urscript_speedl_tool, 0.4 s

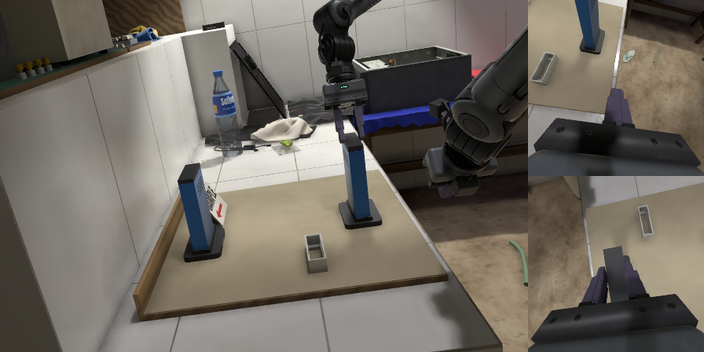R 150 312 1089, 0 87 -50, -100 0 0, 33. L 264 351 809, 1 69 73, 100 0 -1, 0. Base. Camera 529, -5 33 94, 99 16 0

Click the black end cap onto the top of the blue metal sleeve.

speedl(in_tool([-0.006, -0.002, 0.009, 0.00, 0.00, 0.00]), a=5) # right
rq_move(254) # right
speedl(in_tool([0.000, 0.000, 0.000, 0.00, 0.00, 0.00]), a=5) # left
rq_move(254) # left
set_base([0.000, 0.000, 0.000])
